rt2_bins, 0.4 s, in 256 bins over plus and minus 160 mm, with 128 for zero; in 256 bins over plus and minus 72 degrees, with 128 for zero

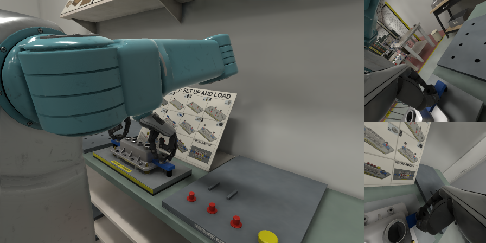R 427 -100 79, 0 0 -100, 33 -94 0, 17, tips 11 25 124, 15 68 125, 7 45 63. L 475 147 81, -2 -1 -100, 86 -51 -1, 16, tips 27 -26 124, 14 -68 125, 7 -45 63. Base. Camera -76 -456 355, 84 49 -25, 51 -86 4

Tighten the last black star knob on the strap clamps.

0 129 128 129 128 128 130 251 129 128 128 128 129 129 128 128 128 126 125 128 127 129 130 252 126 128 128 128 129 127 128 128 128 128 128 128
